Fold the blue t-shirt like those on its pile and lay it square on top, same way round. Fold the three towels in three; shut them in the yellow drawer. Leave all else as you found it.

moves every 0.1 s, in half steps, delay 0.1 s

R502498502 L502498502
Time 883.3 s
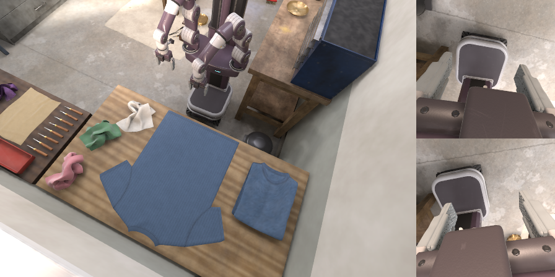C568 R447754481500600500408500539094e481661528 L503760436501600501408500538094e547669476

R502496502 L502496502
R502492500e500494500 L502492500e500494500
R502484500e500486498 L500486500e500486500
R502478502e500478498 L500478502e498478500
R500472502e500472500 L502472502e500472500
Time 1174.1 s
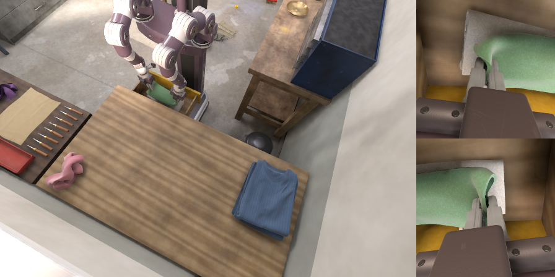C568 R421784453515599493411517543010e409662438 L466786432485599507411483543007e464662411

R500534508504500506500 L500534498496500494500
R500534506504500508500 L502534498496500494500
R500528506504500506500 L504528498496500494500
R500518506502500506500 L502518498496500494500
R498510504 L502508500
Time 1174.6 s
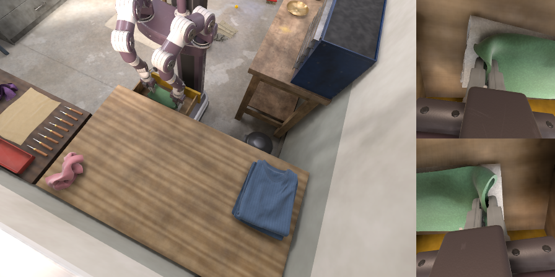C568 R421792453510599495411512544010e413669437 L466794432489599505411488543007e461670413

R498504506
L502502500
hold
R498500506502500500539 L502502500498500498540
R494500508504500502500 L506500498498500496540
R490500507502498504500 L510498497498500496526
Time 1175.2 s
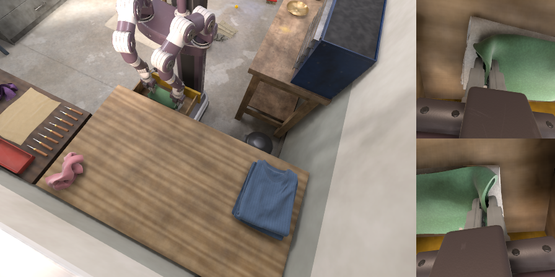C568 R420793454510599495411511544038e413670438 L467794431490599505411489543038e461670413

R488496507502498506500 L514496495496500496500
R483492511504500506500 L518494493496500494500
R483490511504500506500 L519490491496500492500
R483486509504500508500 L518486493496500492500
R486480507 L514480495496500494500
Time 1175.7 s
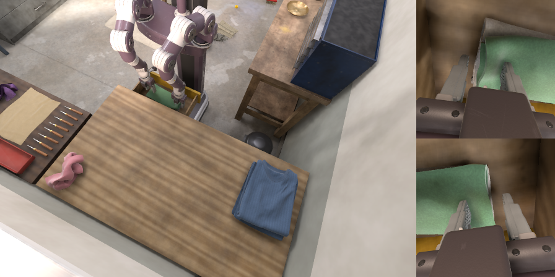C568 R416791456505600498410505543049e411667438 L471792429496600502410495544048e463668412

R490472505502500506500 L510472495496500496500
R492462504502500506500 L508462498498500496500
R496450504502500504500 L504450498498500496500
R498442502 L500442498
R498436500 L500436500
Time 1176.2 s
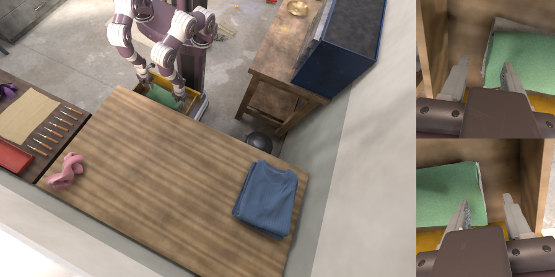C568 R414781457500600499410501544049e412655438 L473782428500600500410500544048e463656413

R498426496 L498426498
R496420494 L496420494
R496432494 L496432494
R498450496 L498450496
R500472498 L498472498
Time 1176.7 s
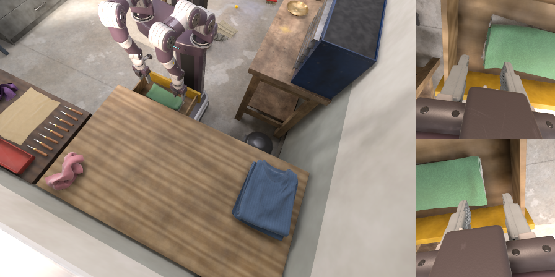C568 R413762456500600499410501544049e411635443 L472763427500600500410500544048e465636416

L500490500
hold
hold
R493488490498494502492 L496488496498502500494
R485478479494486502500 L493478490496504502500
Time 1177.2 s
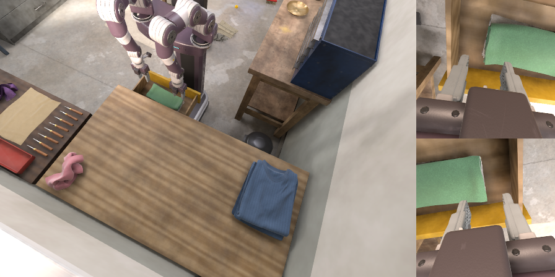C568 R413759455500600500410500543049e411633444 L472761426500600500410500544047e466634417

R478466469490478501492 L487468483496504504500
R472458460488470503493 L483460479494506504500
R470458456488468507500 L481456477494506504500
R470462456488470507500 L481458477494506504500
R469466454487470509500 L483460477492508504500
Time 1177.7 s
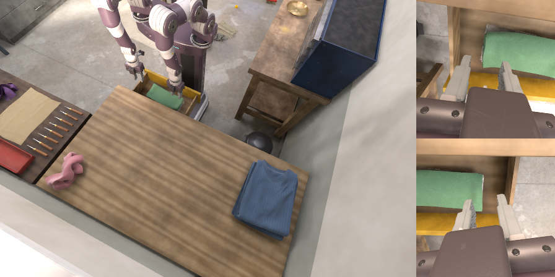C568 R405749445498599489402500519034e406622450 L468751420496600495412499548042e469623421

R469472454487468509500 L481460477492508504500
R467478454487468511500 L481460479494506506500
R467486454487470513500 L481462479494508506500
R469494454485472513500 L481464479494510508500
R466498456485472511500 L479464479493514510500
